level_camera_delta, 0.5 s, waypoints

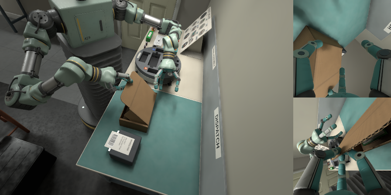R -28 495 450, 80 51 31, -57 81 12, 0, tips 0 -11 146, 5 4 147, -6 3 146. L 160 551 481, -5 64 -77, 92 -27 -28, 110, tips 0 63 147, 54 -31 147, -55 -31 147. Base. Camera 710, 9 80 59, 99 -11 0

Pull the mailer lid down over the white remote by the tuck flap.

R500500500500500500508t500514492i480488485m517491488 L482523429487525485501t500500500i500500500m500500500 B500500500
